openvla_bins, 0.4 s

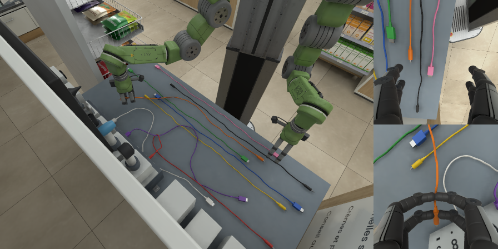R -271 -121 951, 0 51 86, 23 83 -50, 0, tips 19 -7 130, 18 5 131, -18 10 129, -18 -10 129. L 392 85 831, -1 52 85, 62 -67 41, 126, tips 18 74 147, 18 -74 147, -18 -74 147, -18 74 147. Base. Camera 821, 1 -52 -85

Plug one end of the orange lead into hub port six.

139 179 111 128 98 80 0 128 128 128 128 128 128 128 128 128 128 128 128 128 128 128 128 128 128 255 128 128 128 128 128 128 128 128 128 128 128 128 128 128 128
